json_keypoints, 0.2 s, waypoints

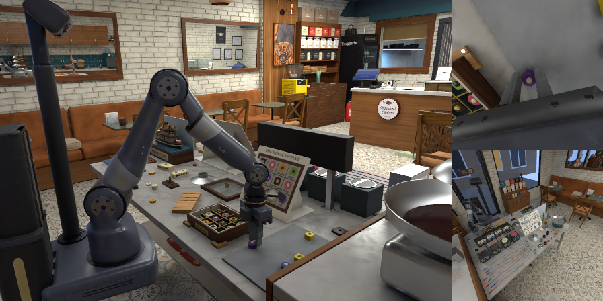R 459 -143 34, 0 0 -100, 6 -100 0, 25. Base. Camera 19 -913 561, 40 88 -26, 91 -42 -3
{"arm": {"points": [459.0, -142.9, 154.2, 457.6, -120.3, 34.2, 460.4, -165.6, 34.2]}, "base": [0.0, 0.0, 0.000]}

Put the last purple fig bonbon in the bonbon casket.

{"arm": {"points": [457.0, -141.7, 172.1, 456.3, -119.9, 52.1, 459.8, -163.7, 52.2]}, "base": [0.1, -0.2, 0.000]}
